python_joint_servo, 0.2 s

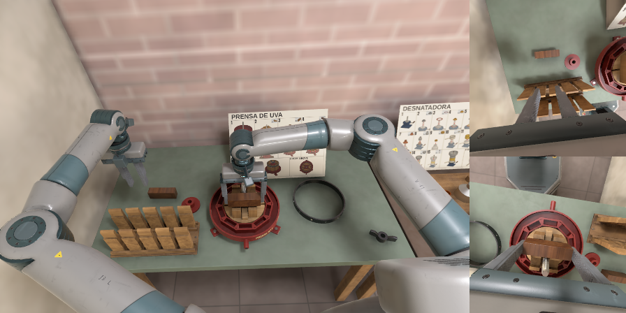R joints 99 -4 -97 81 100 -84 91, 563 152 163, 0 0 -100, 13 99 0, 115. L joints 113 57 -110 77 -78 92 11, 645 507 237, 0 -1 -100, -13 -99 0, 39. Torso joints 652. Base. Camera 30 228 925, 70 -7 -71, -15 -99 -5
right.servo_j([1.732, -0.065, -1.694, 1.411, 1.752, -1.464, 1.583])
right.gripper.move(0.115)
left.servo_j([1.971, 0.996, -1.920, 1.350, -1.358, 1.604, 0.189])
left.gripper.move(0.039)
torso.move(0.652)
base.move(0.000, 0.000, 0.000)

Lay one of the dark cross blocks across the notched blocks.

right.servo_j([1.722, -0.065, -1.700, 1.416, 1.741, -1.456, 1.587])
right.gripper.move(0.105)
